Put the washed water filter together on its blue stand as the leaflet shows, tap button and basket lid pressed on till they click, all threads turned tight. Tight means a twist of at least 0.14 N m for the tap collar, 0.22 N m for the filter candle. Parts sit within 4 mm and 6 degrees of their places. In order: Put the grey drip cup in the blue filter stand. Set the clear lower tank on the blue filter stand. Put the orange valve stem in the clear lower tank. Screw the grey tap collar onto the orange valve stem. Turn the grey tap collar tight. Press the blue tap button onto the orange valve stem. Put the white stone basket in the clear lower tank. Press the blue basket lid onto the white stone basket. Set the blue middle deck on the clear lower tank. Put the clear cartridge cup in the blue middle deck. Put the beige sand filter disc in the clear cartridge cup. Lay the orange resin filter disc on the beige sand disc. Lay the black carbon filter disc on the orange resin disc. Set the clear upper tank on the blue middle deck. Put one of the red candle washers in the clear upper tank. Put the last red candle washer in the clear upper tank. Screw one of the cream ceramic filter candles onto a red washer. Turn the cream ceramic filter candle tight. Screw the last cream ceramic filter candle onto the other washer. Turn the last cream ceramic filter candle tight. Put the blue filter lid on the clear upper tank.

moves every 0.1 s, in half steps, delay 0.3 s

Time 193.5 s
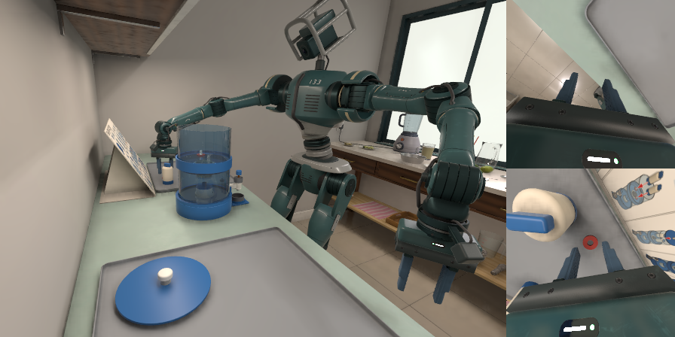C516 R406598530499600499400499497042e461519575 L587586341498600500412499547047e623500401

hold
R500514500
R500526500
R499526502
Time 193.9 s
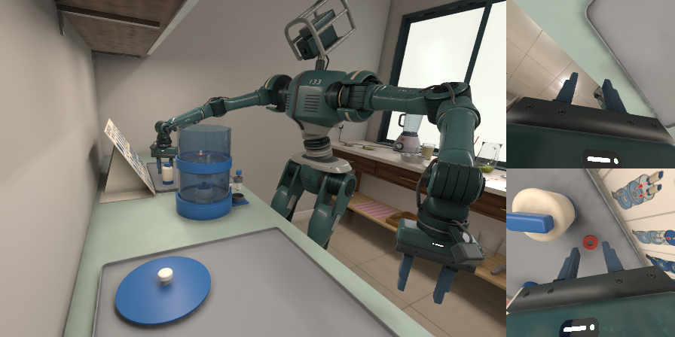C516 R406598530499600499400499497042e461519575 L587586341498600500412499547047e623500401

R498516499
R500508500
hold
hold
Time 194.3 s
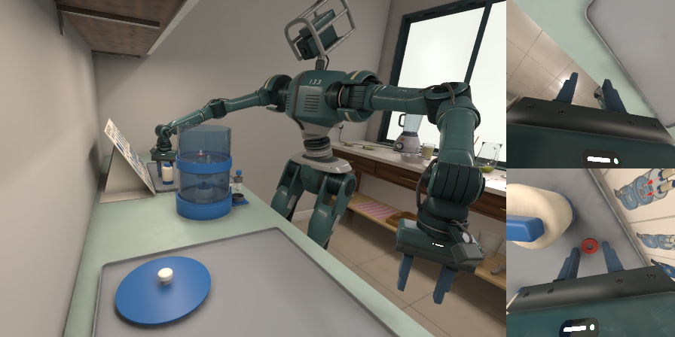C516 R406602530500600499400499497042e462521574 L587586341499600500412499547047e623500401

R500500500500500500460
R500500500498500499460
R500500500498500499460
hold
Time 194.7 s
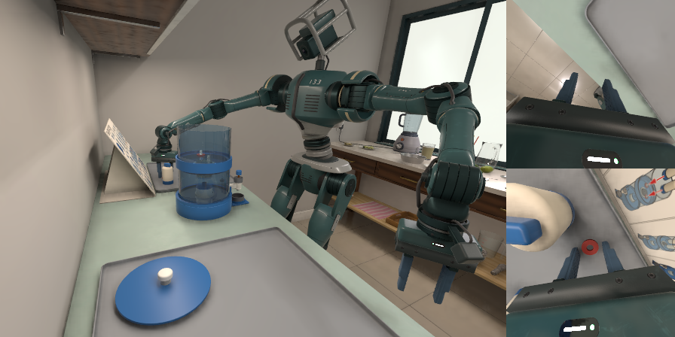C516 R406603530499600499400499497042e462522573 L587586341498600500412499547047e623500401

hold
hold
hold
R500500500500500500467
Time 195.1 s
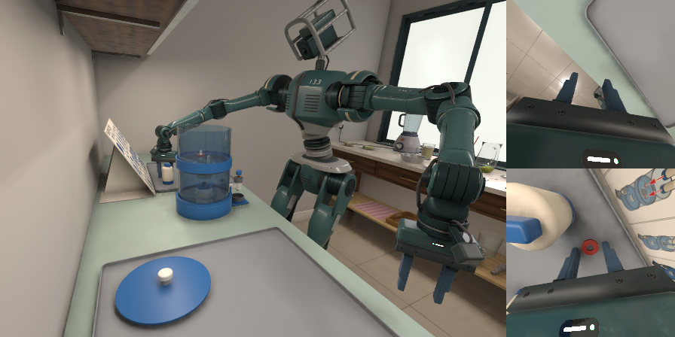C516 R406603530500600498400500497042e462522573 L587586341498600500412499547047e623500401

hold
hold
hold
hold
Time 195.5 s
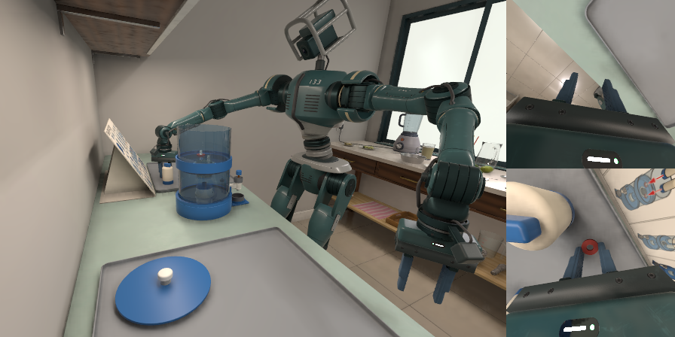C516 R406603530500600498400500497028e462522573 L587586341498600500412499547047e623500401

R500480500
R500456500
R500432500
R502414496e491452525
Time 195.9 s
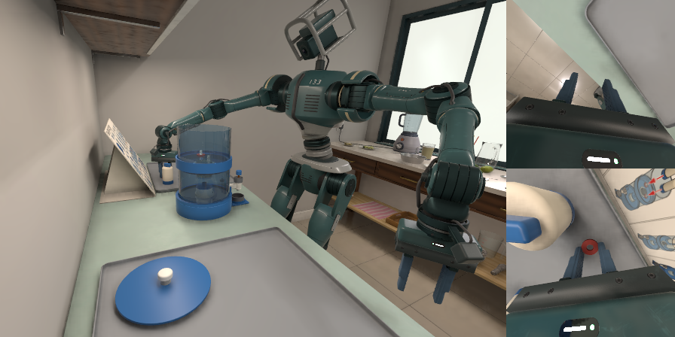C516 R406601530500600498400500497028e462521574 L587586341499600500412499547047e623500401

R510408485503498499500e493454517
R522408473503496499500e494460511
R536418456501494498500
R544426445501490498500
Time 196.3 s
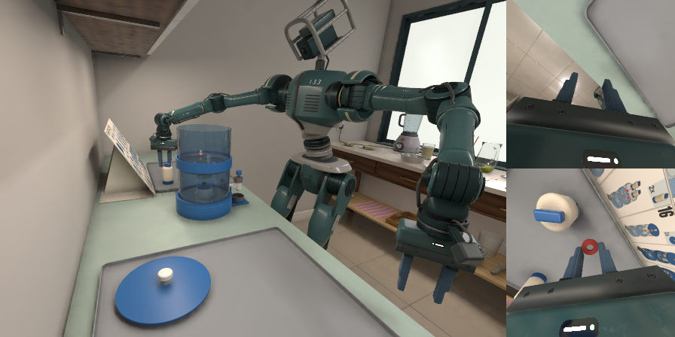C516 R406586529499600499400499497028e461514579 L587586341498600500412499547047e623500401

R548432438500488500500
R549434436500490500500
R549434436501490498500
R549432436501488498500
